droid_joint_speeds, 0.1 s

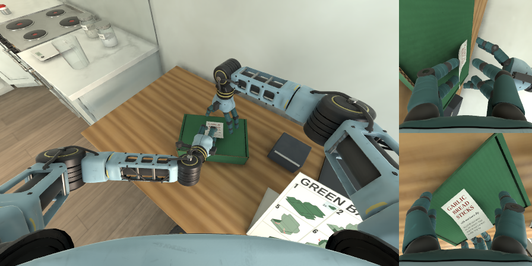R joints 75 17 -86 64 -102 87 4, 547 -93 114, -6 -3 -100, -73 -69 6, 112, tips 19 -67 131, 19 67 131, -19 67 131, -19 -67 131. L joints 49 26 -95 113 -16 -69 -87, 469 -40 123, 83 -32 -45, 47 -4 88, 22, tips 19 19 131, 19 -19 131, -19 -20 131, -19 19 131. Torso joints 794. Base. Head 0 56. Camera 126 0 642, 56 0 -83, 0 -100 0

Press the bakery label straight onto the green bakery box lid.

[0.01, 0.21, -0.07, 0.33, 0.01, -0.05, -1.01, 0.00, 0.000, 0.011, 0.001, 0.000, -0.012, 0.002, 0.000, 0.000, 0.000, 0.000, 0.011, 0.001, 0.03, -0.07, 0.07, -0.05, 0.34, -0.03, -0.10, 0.80, 0.000, 0.000, 0.000, 0.000, 0.000, 0.000, 0.000, 0.000, 0.000, 0.000, 0.000, 0.000, 0.000, 0.000, 0.000, 0.00, 0.00, 0.00]
